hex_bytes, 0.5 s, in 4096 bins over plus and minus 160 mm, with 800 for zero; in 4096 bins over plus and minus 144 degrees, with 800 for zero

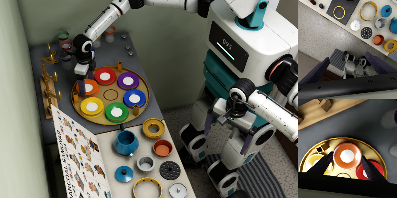R -214 1321 1183, 0 100 0, 22 0 97, 96. L 318 1094 750, 0 100 0, -83 0 55, 128. Base. Camera 1352, 4 76 65, 100 -5 0

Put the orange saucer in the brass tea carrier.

80480182F8008008002A6800800800800800800000800800800
